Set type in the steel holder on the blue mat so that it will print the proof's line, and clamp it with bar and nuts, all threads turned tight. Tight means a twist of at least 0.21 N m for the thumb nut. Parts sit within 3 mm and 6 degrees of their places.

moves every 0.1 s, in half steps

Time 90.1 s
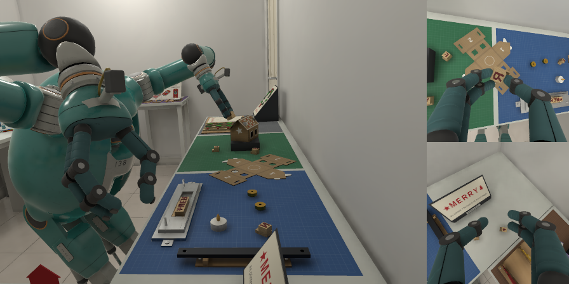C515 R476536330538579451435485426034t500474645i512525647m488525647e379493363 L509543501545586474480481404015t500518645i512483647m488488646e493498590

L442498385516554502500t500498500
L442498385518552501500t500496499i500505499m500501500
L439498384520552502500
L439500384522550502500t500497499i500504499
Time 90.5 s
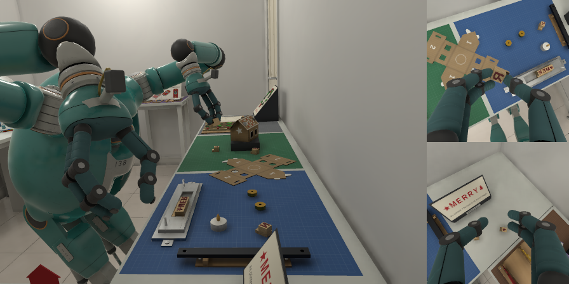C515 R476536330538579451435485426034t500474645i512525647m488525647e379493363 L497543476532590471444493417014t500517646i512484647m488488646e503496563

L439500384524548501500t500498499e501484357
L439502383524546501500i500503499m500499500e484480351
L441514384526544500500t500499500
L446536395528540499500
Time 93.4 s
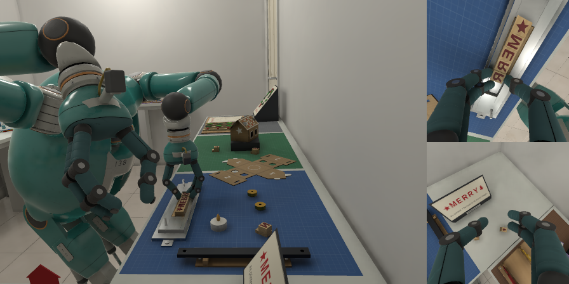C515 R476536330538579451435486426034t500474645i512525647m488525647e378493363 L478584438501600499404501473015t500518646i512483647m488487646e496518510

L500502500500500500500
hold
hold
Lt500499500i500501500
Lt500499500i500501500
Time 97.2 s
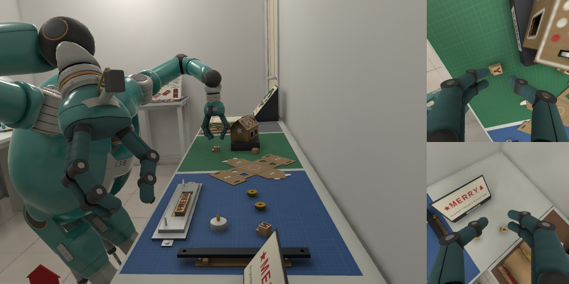C515 R476536330538579451435486426034t500474645i512525647m488525647e378493363 L499576557500600500591500458032t500525645i512476647m488476646e462501620

hold
L500502500
hold
hold
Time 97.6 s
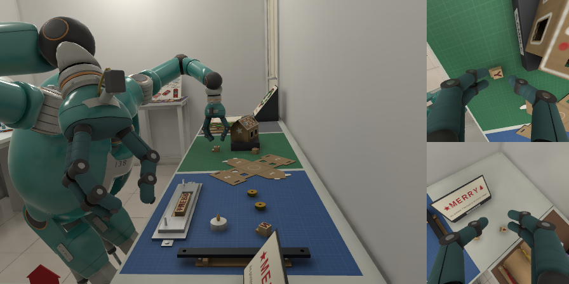C515 R476536330538579451435486426034t500474645i512525647m488525647e378493363 L499578558500600500592500460032t500525645i512476647m488476646e462501620

hold
L500510500
L500520500501500502500
L497530499502500504500
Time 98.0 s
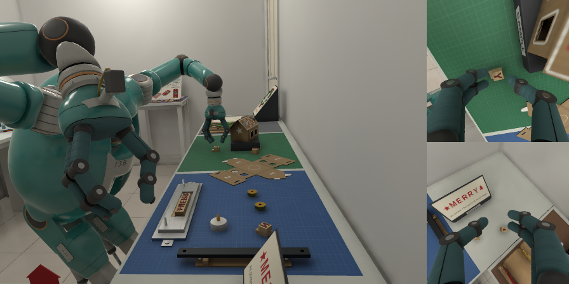C515 R476536330538579451435486426034t500474645i512525647m488525647e378493363 L499580558499600501592501460032t500525645i512476647m488476646e463502620

L499534498502500504500
L500530500
L500522500501500502500
L500512500
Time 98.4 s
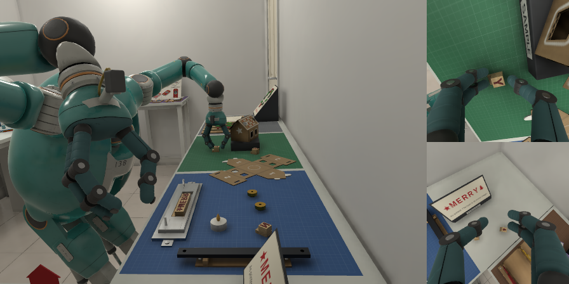C515 R476536330538579451435486426034t500474645i512525647m488525647e378493363 L499586558497600501592503460032t500525645i512476647m488476646e466504619

hold
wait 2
Lt500496500i500506499m500504500
hold
Lt500496500m500504500
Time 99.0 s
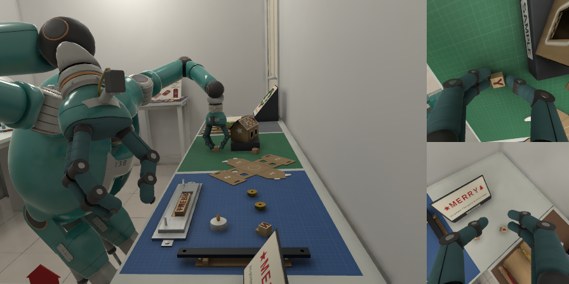C515 R476536330538579451435486426034t500474645i512525647m488525647e378493363 L499586558497600501592503460025t500522645i512480646m488479646e466504619

Lt500496500i500505500m500504500
Lt500496500m500504500
Lt500496500m500504500
Li500502499
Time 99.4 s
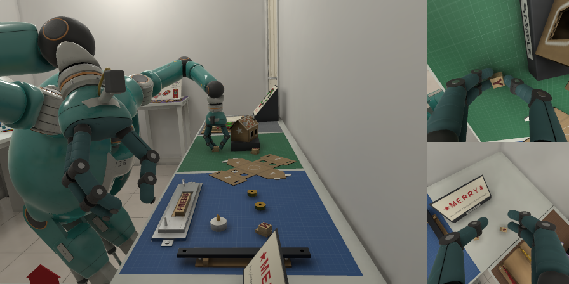C515 R476536330538579451435486426034t500474645i512525647m488525647e378493363 L499586558497600501592503460018t500518645i512484646m488483647e466504619

Lt500495498i500504498m500504498
Lt500493497i500505498m500506498
hold
L500490500t500494498i500503500m500507498
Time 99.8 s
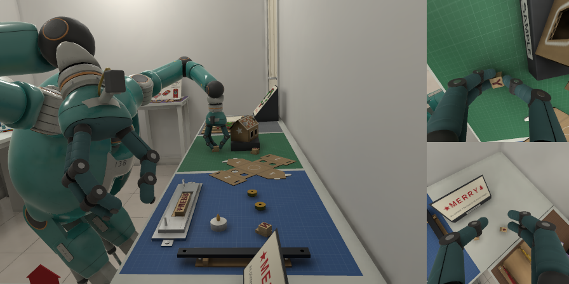C515 R476536330538579451435486426034t500474645i512525647m488525647e378493363 L499586558497600501592503460013t500516644i512489645m488483646e466504619

L500470500i500502500
L497446488500500496500m500508498
L491426467499500492500
L484430435497500488500i500501500
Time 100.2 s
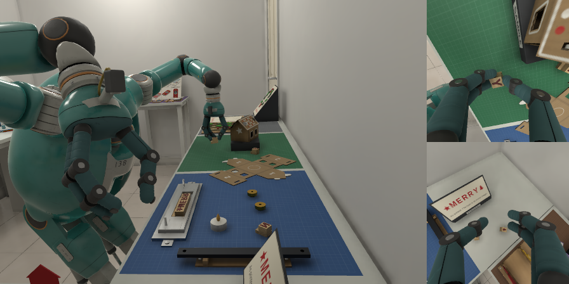C515 R476536330538579451435485426034t500474645i512525647m488525647e378493363 L499576555500600501592500460012t500516644i512490645m488483647e465502619

L479452403497500488500e565504458
L476478380495500487500m500509497e592510434
L475492372492500486500
L473498373488500486500
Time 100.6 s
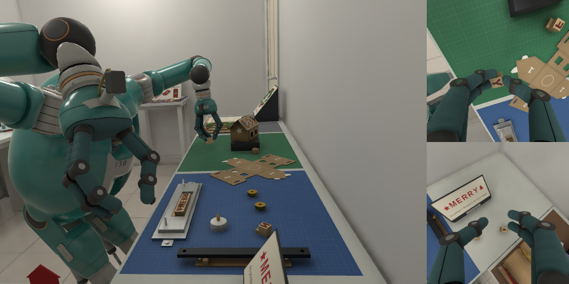C515 R476536330538579451435485426034t500474645i512525647m488525647e379494363 L494569527512599496591488460012t500516644i512491645m488483647e482504606

L474500374484500483500
L475502376480500482500t500495499
L474500374474502485500e559518398
L474500374473502487500e549520389
